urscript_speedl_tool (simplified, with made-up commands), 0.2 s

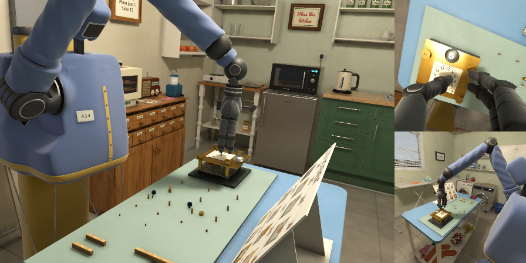R 130 333 1063, -1 100 0, -18 -1 -98, 30, tips 0 -27 177, 15 26 178, -15 26 178. Base. Camera 472, 2 26 96, 100 -8 0

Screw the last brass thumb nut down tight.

speedl(in_tool([0.013, 0.053, 0.009, 0.01, 0.01, -1.83]), a=5)
rq_move(204)
set_thumb([0.000, 0.000, 0.000])
set_index([0.000, 0.000, 0.000])
set_middle([0.000, 0.000, 0.000])
set_base([0.000, 0.000, 0.00])
